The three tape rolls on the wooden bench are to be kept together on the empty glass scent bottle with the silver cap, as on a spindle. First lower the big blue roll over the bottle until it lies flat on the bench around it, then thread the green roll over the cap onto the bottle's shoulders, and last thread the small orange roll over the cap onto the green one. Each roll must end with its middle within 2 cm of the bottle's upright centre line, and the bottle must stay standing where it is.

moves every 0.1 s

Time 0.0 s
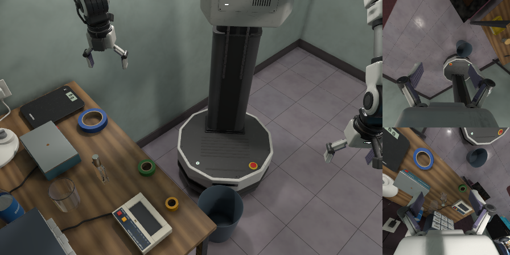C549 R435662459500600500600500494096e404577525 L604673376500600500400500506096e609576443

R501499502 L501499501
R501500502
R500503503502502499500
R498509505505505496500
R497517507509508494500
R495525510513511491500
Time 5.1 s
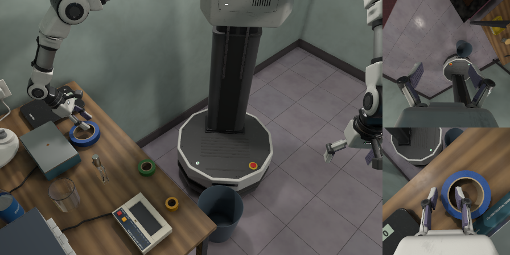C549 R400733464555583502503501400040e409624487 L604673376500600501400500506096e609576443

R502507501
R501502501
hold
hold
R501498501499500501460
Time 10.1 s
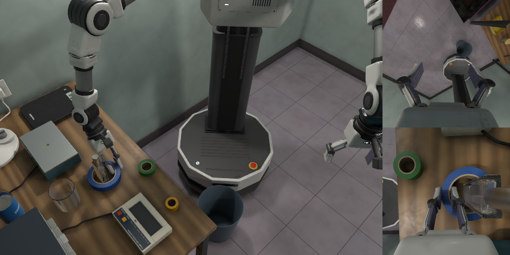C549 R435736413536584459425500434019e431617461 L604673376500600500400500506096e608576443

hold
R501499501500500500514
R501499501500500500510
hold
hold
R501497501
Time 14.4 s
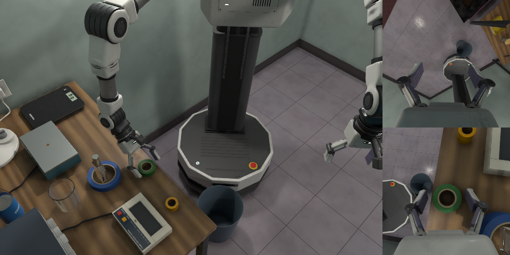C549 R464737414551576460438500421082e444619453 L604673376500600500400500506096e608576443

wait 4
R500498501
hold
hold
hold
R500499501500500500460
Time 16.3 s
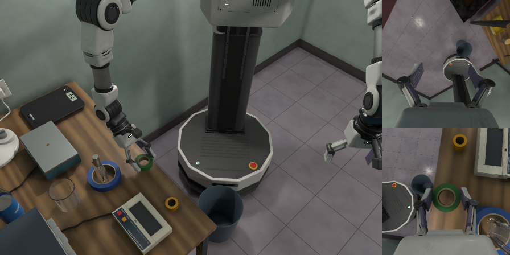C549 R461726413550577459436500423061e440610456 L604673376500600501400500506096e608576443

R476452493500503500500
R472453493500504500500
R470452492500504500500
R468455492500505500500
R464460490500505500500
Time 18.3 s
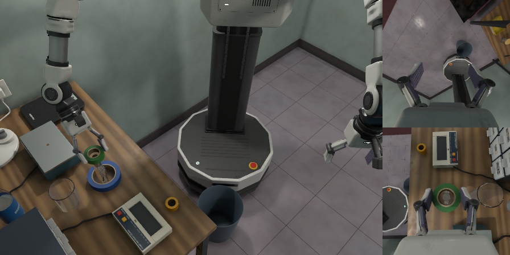C549 R426705403543576452425500433061e421598473 L604673376500600500400500506096e608576443

R502520501
R501520501
R501518501
R501514502
R501509502
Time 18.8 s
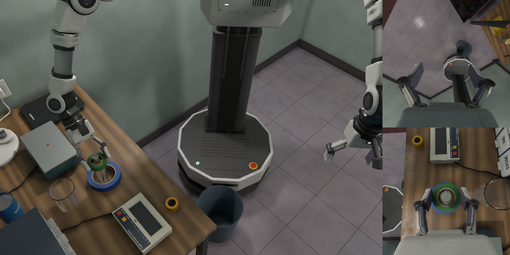C549 R426714403543576452425500433061e424606468 L604673376500600500400500506096e608576443

R501504502
hold
R501499501
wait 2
R500499501500500500515
hold
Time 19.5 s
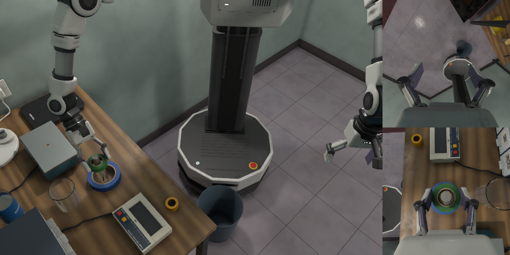C549 R426715403543576452425500433061e424607468 L604673376500600501400500506096e608576443

hold
hold
hold
hold
R499490505
R498481508
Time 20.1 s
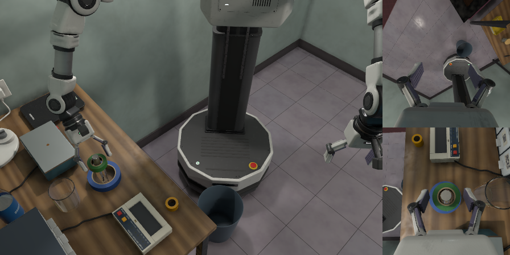C549 R425713404543576452425500434076e424606468 L604674376500600501400500506096e608576443

R508475504500501500500
R523477497500502500500
R539485487500503500500
R547494481499504500500
R551499478499504499500
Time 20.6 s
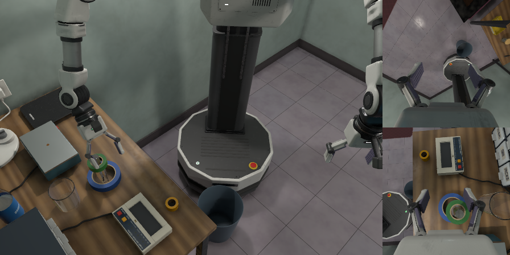C549 R440706399541576449422500437076e428597467 L604673376500600501400500506096e609576443

R551500478499504499500
R552502478499504499500
R552507479499504499500
R551514480499504499500
R549519480499503500500
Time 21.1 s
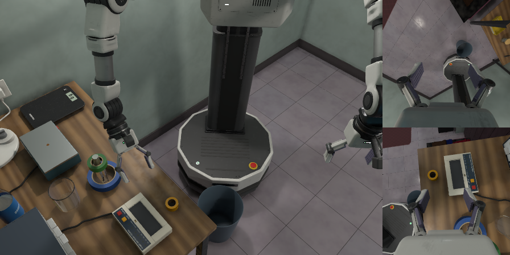C549 R461709389538575447419501442076e447597453 L604673376500600500400500506096e608576443

R546526480499503500500
R543530481498503499500
R540532484498503499500
R537529486498503499500
R529522490499503500500
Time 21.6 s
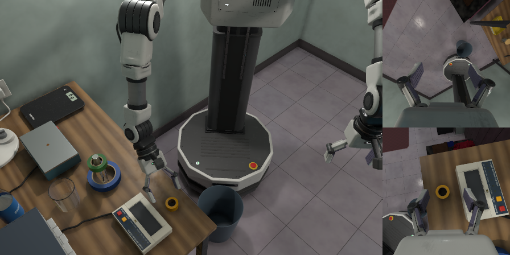C549 R483724379536575444416501446076e468611444 L604673376500600500400500506096e608575443

R521516493499502500500
R511508497
hold
hold
hold
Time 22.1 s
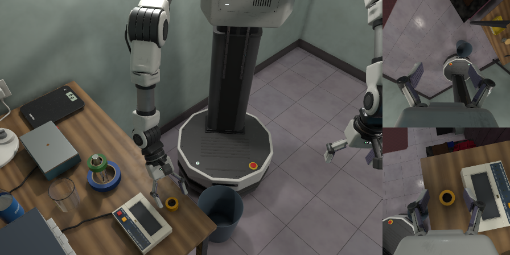C549 R487728378535574443415500447076e473616443 L604673376500600500400500506096e608575443

hold
R500505501500500500477
R500512501
R500515501
R500514502
R500512502
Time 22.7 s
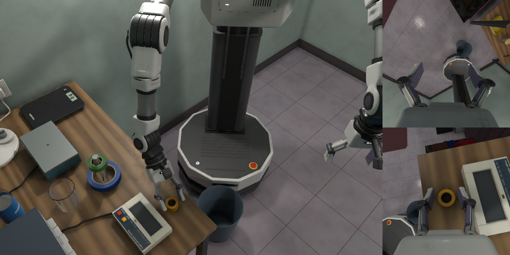C549 R487732378535574443415500447053e473621443 L605673376500600501400500506096e608576443

R500512502
hold
R501503502
hold
hold
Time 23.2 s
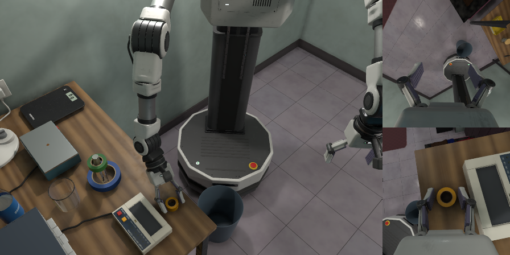C549 R487736378535574443415500447053e473625443 L604673376500600500400500506096e608576443

hold
R500498501500500500460
R500498501500500500460
R500499502500500500460
R500499502499500500490
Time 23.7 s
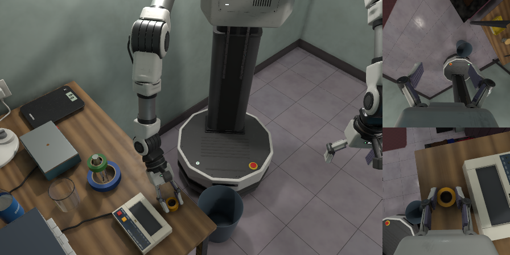C549 R486736378535575443415500447039e473625443 L604673376500600501400500506096e608576443

R500493502499500500490
R500484502500500500490
R494472503
R485464508
R475458512
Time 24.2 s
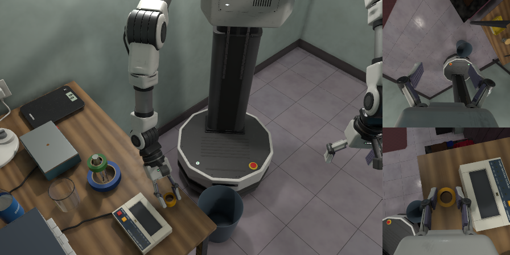C549 R484728379535574443415500448039e471615443 L605674376500600501400500506096e608576443

R468458516
R465458517
R464460517
R463462517
R460465518
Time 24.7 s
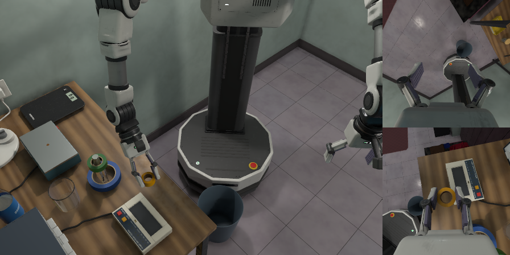C549 R467708386535574443415500448039e453596451 L604673376500600501400500506096e608576443

R457471520
R453477521
R451486523
R449492523
R449497523
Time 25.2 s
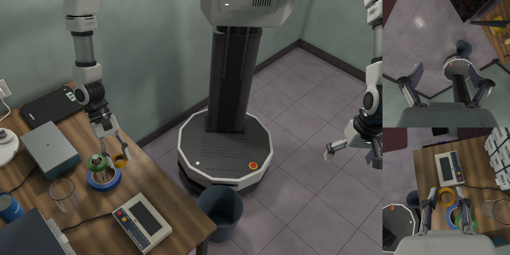C549 R445699396536574443415500447039e432590466 L604673376500600501400500506096e608576443

R452499522
R459500519
R469500514
R480500509
hold
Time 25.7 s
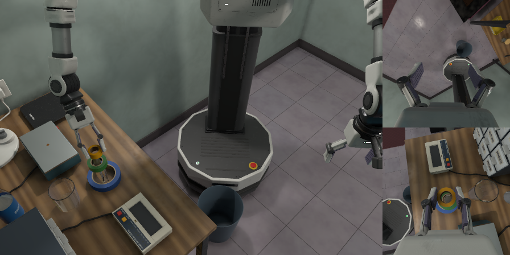C549 R426699403536574443415501447039e419593477 L604673376500600500400500506096e609576443

hold
R501499502
hold
hold
R500502501
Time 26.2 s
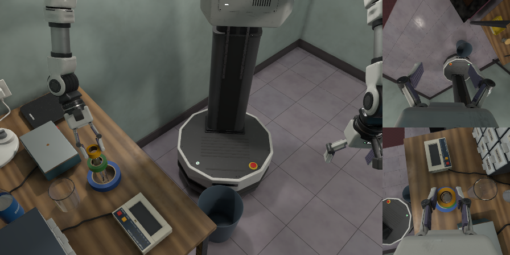C549 R426699404535574443415500447039e419593478 L604673376500600501400500506096e608576443

R501505500
R501507500
R501508501
R501510502
R501510502
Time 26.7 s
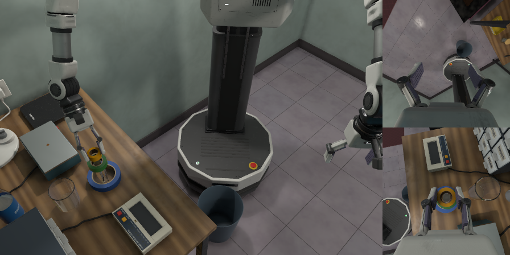C549 R426703403535574443415500447039e420596475 L604673376500600501400500506096e608576443

R501511501
R501511501
R501511501
R501509501
hold
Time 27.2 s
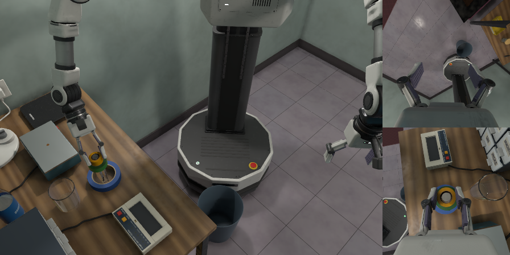C549 R426709403536574443415500447039e422600472 L604673376500600500400500506096e609576443

R501501501
hold
hold
hold
R501498502500500500523
hold
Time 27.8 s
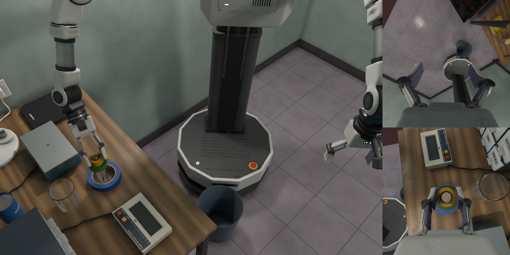C549 R426709403535574443415500447045e422601472 L604673376500600501400500506096e608576443

hold
R501499501
hold
hold
R500493503
R498484507
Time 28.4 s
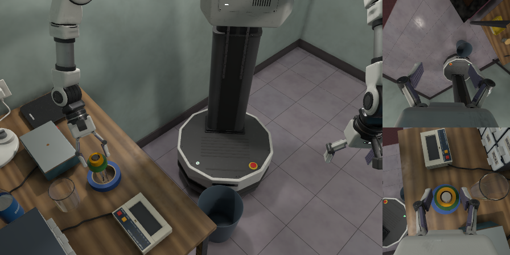C549 R426710403536574443415501447062e421600472 L604673376500600501400500506096e608576443

R494473513
R489466520
R486463526
R484465530
R484469530
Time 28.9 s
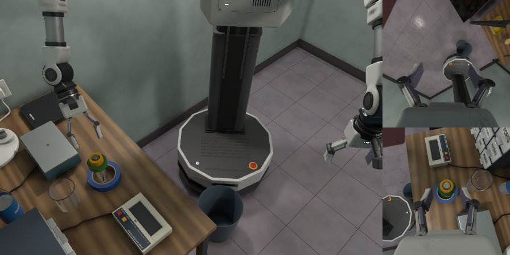C549 R421696411535574443415500448062e409591492 L604673376500600501400500506096e609576443

R486475525
R490482518
R495489511
hold
hold
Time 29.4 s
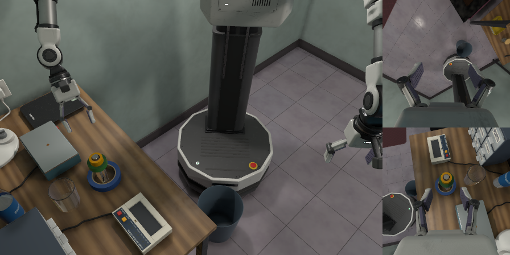C549 R416687420535574443415500447062e402593509 L604673376500600501400500506096e609576443

hold
L501499502
hold
hold
hold
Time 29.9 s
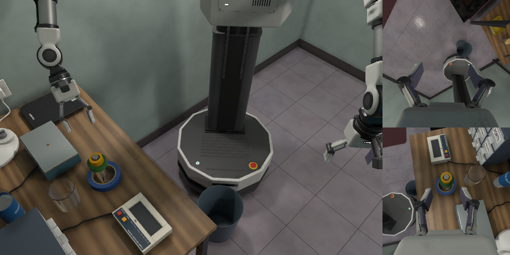C549 R415687420535574443415500447062e402593509 L604673376500600500400500506096e609576443

hold
hold
hold
hold
hold
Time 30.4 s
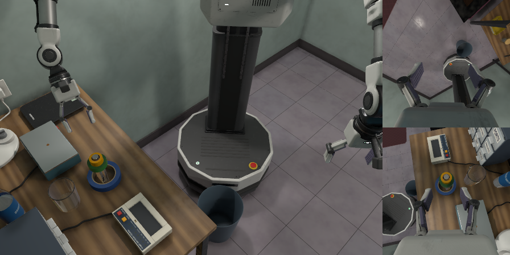C549 R415687420535574443415500447062e402593509 L604673376500600501400500506096e609576443

hold
hold
hold
hold
hold
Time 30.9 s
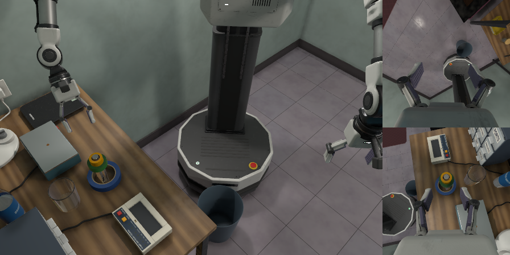C549 R415687420535574443415500447062e402593509 L604673376500600501400500506096e609576443

done
